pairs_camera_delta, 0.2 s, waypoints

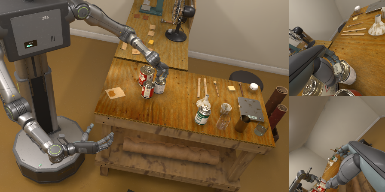R -224 182 1417, 46 -58 68, 88 38 -28, 105, tips 18 -5 148, 25 117 150, 5 117 149, -15 118 145, -33 118 125. L 118 -123 1947, -12 71 69, -68 44 -58, 36, tips 16 -28 148, 30 -82 149, 6 -83 149, -12 -51 67, -26 -49 61. Camera 2250, 14 -71 -70

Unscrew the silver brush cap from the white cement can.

R: position x=+1 y=+0 z=+0 grip=+1 thumb thumb_x=+0 thumb_y=+0 thumb_z=+0 index index_x=+0 index_y=+0 index_z=+0 middle middle_x=+0 middle_y=+0 middle_z=+0 ring ring_x=+0 ring_y=+1 ring_z=+0 little little_x=+0 little_y=+0 little_z=+0 | L: position x=-2 y=+4 z=+6 rotation rx=+0.3 ry=-1.3 rz=-0.6 grip=-15 thumb thumb_x=+5 thumb_y=-33 thumb_z=-10 index index_x=-3 index_y=+16 index_z=-4 middle middle_x=+1 middle_y=+15 middle_z=-5 ring ring_x=+0 ring_y=+1 ring_z=+0 little little_x=+1 little_y=+0 little_z=+0
